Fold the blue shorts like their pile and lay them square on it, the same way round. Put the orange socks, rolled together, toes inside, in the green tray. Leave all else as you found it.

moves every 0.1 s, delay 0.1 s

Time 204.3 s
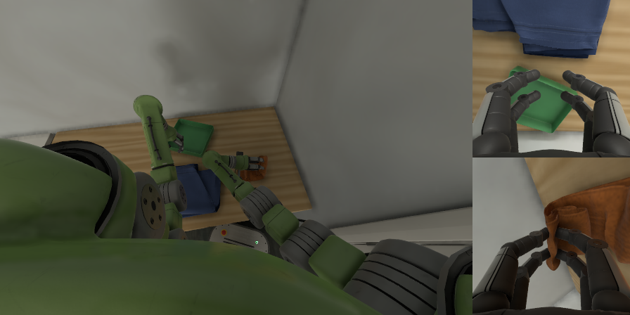C561 R532678340591540511459587527003t518493646i518513644m482512645r482494647e518621277 L424658352499600500401499484032t518524647i518476646m482476646r482524646e447618282

R524500497500502493500
R525499497500502493500i500466480
R525500497500502493500
R525500497500503493500
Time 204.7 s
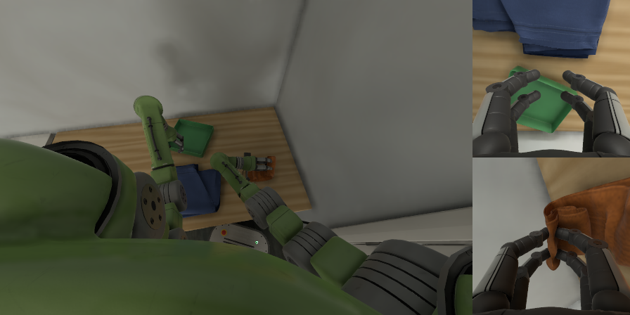C561 R542677339595531509468590528003t518493646i518512644m482512644r482494647e522623277 L424658352499600500401499484032t518524647i518476646m482476646r482524646e448618282

R525500496500503493500
R524500496500503493500
R521501497500502493500
R518501498500502494500
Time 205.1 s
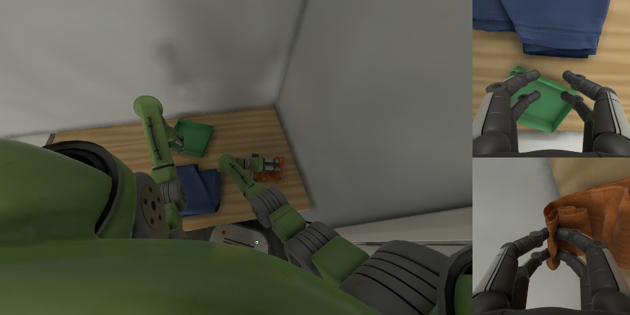C561 R553678338598521504479593529003t518493646i518512644m482511644r482494647e525624279 L424658352499600500401499484032t518524647i518476646m482476646r482524646e447618282

R514503498499502495500
R512505498498501496500
hold
hold
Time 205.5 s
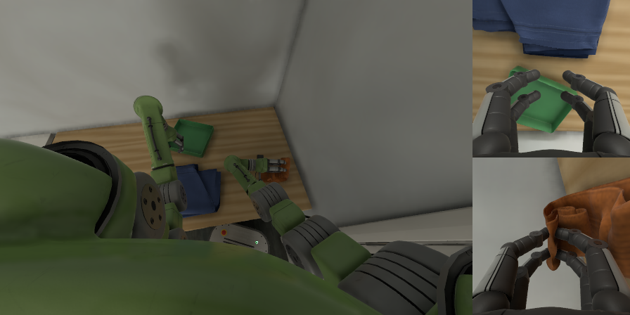C561 R558679338599514502486595528003t518493646i518512644m482511644r482494647e525624282 L424658352499600500401499484032t518524647i518476646m482476646r482524646e447618282

hold
R501499498
hold
hold
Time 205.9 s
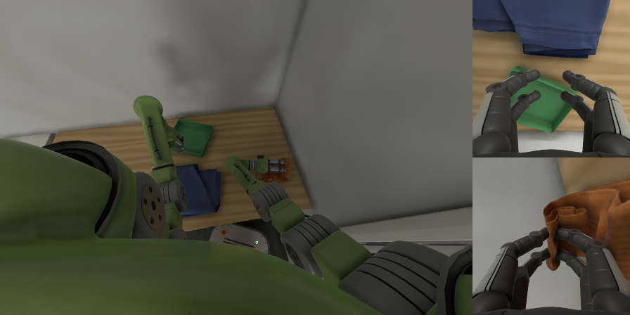C561 R558679338599515502485595528003t518493646i518512644m482511644r482494647e525624282 L424658352499600500401499484032t518524647i518476646m482476646r482524646e447618282

hold
R499501499499499502500
R498502499498497503500
R497503498497496505500
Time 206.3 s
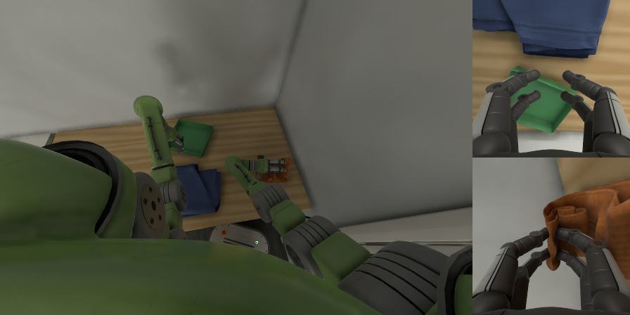C561 R558680338598517504482595526003t518493646i518512644m482511644r482494647e526625279 L424658352499600500401499484032t518524647i518476646m482476646r482524646e447618281

R497503497497495506500
R496503498496494506500
R495503498495493506500
R494503499495492507500
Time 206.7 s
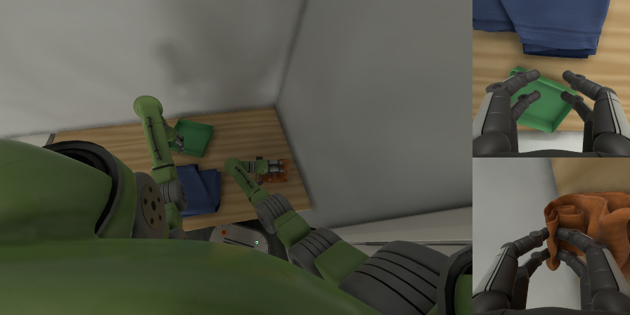C561 R555682338596527511472594518003t519493646i518512644m482511644r482494647e529628272 L424658352499600500401499484032t518524647i518476646m482476646r482524646e447618282

R494503498495492507500
R494503498494493506500
R494503498494493506500
R494502499494493507500
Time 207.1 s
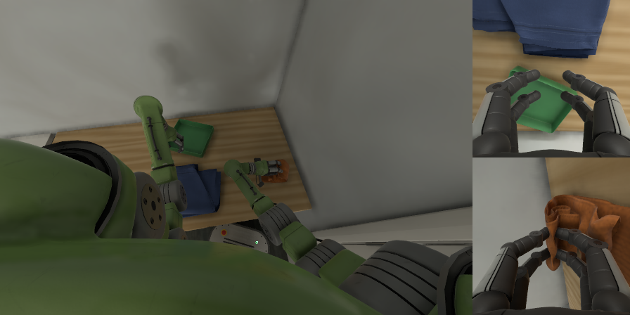C561 R552684338591537519461592507003t519493646i518512644m482511644r482494647e532631265 L424658352499600500401499484032t518524647i518476646m482476646r482524646e447618282

R494502499494493507500
R494502499493493506500
R495503499493493506500
R495502499494494506500
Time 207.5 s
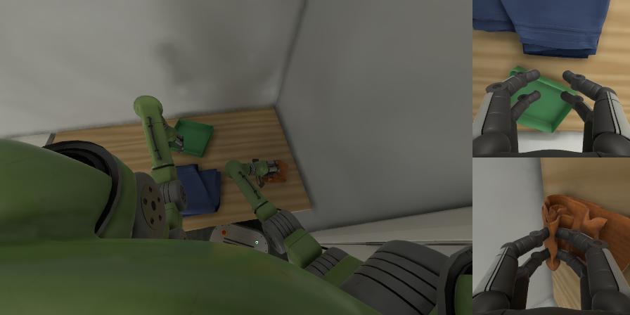C561 R549685338585548524452588493003t519493646i518513644m482512644r482494647e534631260 L424658352499600500401499484032t518524647i518476646m482476646r482524646e447618282

R496502498495495505500
R497501499495496504500
R498501499496496504500
R499500499
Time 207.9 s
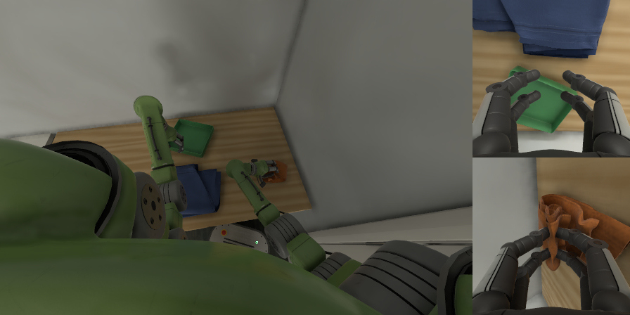C561 R548686338580555525447584484004t519493646i518513644m482512645r482494647e536632258 L424658352499600500401499484032t518524647i518476646m482476646r482524646e447618282

hold
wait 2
Rt499523486i500470483m500469482r500533476
Rt499506495i500487494m500486494r500513490
R501499499t499485500i500508501m500509501r500487498
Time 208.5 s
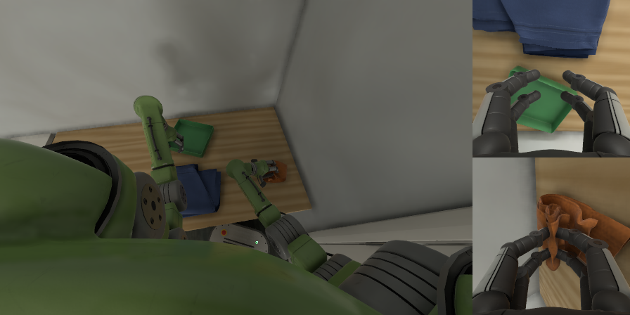C561 R547686338579556526447583483004t519492646i518513644m482511644r482493647e536632258 L424658352499600500401499484032t518524647i518476646m482476646r482524646e447618282

R501499499499500500500t500479500i500516502m500518502r500478499
R501499499t500478501i500520503m500521503r500476501
R501498499t500488501i500513502m500513502r500484501
R501497499500500501500t500497500i500505500m500505500r500494500
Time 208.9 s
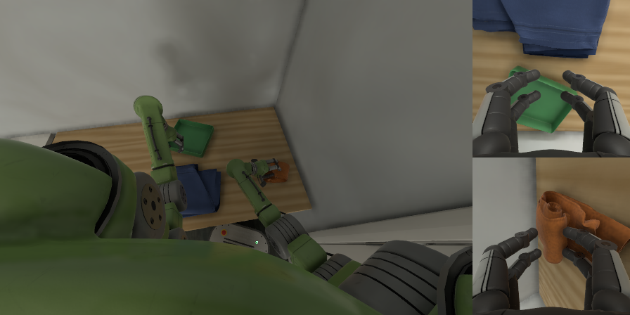C561 R548686338579556525447583483044t518469647i518529647m482529647r482471646e536631258 L424658352499600500401499484032t518524647i518476646m482476646r482524646e447618282

R500497499
R499496499500500501500t500502500i500499500r500501500
R499494498499500502500
R499493498499500503500m500499500
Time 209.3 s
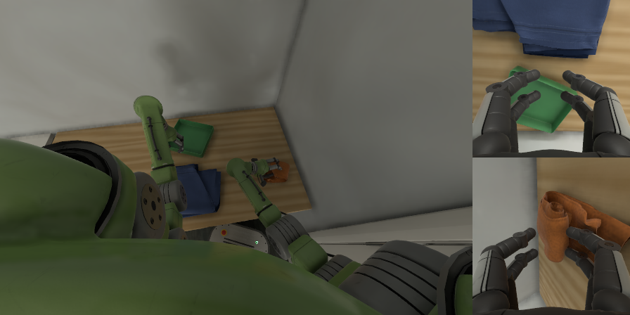C561 R547684338578558525445582482043t518471647i518529647m482530646r482470646e537631257 L424658352499600500401499484032t518524647i518476646m482476646r482524646e447618282

R499492499499501505500m500499500
R499490499498502509500
R499487499496502513500
R499487498495502514500
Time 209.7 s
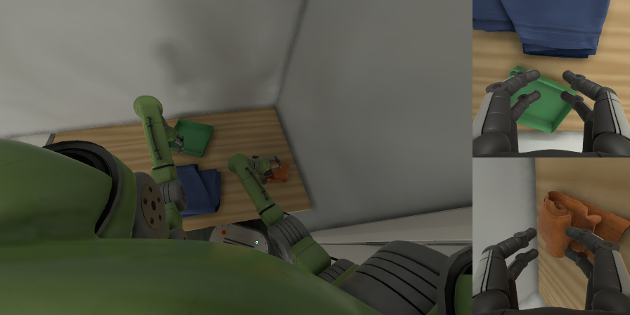C561 R546680338570568521435574480042t518471647i518529647m482529646r482471646e538630257 L424658352499600500401499484032t518524647i518476646m482476646r482524646e447618282

R500488499496503514500
R503489500497505515500
R506490501497506517500
R509491502496507518500
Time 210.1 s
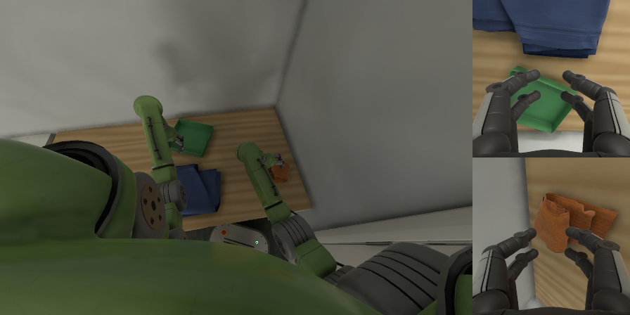C561 R547676338554583513419556481042t518471647i518529647m482529646r482471646e541627258 L424658352499600500401499484032t518524647i518476646m482476646r482524646e447618282

R511492503496507517500
R512493503497507517500
R512495503497507517500
R512497502498507516500
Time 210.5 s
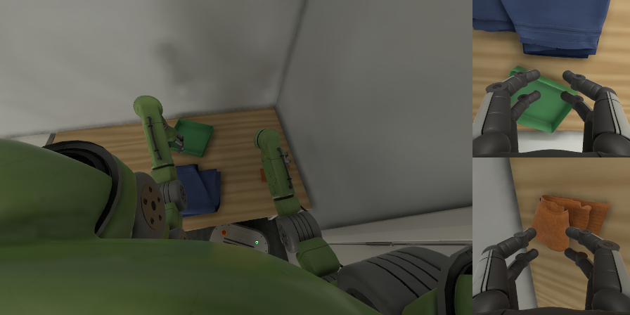C561 R550674339532595504406532488042t518471647i518529647m482529646r482471646e545625261 L424658352499600500401499484032t518524647i518476646m482476646r482524646e447618282

R512499500499506515500
R513500498499506514500
R513500498500507513500
R513501498500507512500
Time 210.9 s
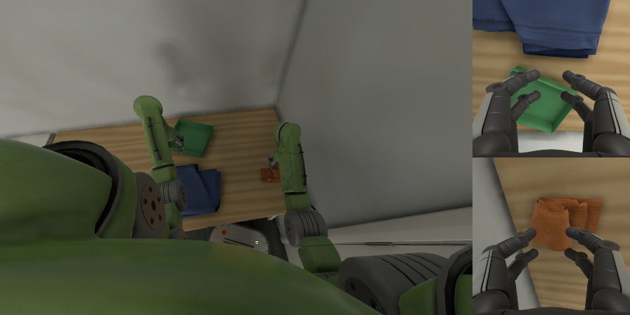C561 R555674339511599501401511497042t518471647i518529647m482529646r482471646e549625263 L424658352499600500401499484032t518524647i518476646m482476646r482524646e447618282

R512503497500506511500
R510503497500504509500
R508503497500503507500
R505501498500502504500
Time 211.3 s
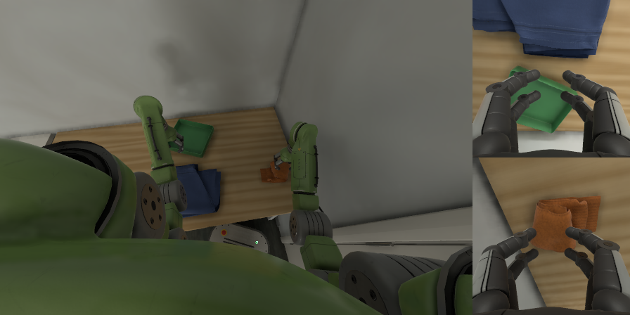C561 R559675339497600500400497504042t518471647i518529647m482529646r482471646e552626263 L424658352499600500401499484032t518524647i518476646m482476646r482524646e447618282

R502500498
hold
hold
hold
